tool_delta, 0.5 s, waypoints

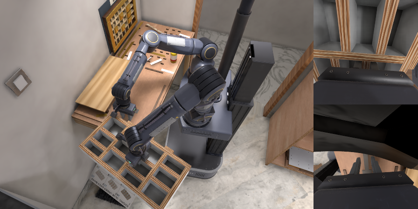R -180 985 587, -2 100 -3, -93 0 36, 31. L -87 904 320, 0 100 0, 59 0 80, 18. Base. Camera 1879, -1 83 56, 100 2 0

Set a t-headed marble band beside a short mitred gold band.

R500499531 L500500494501502500482 B500500500
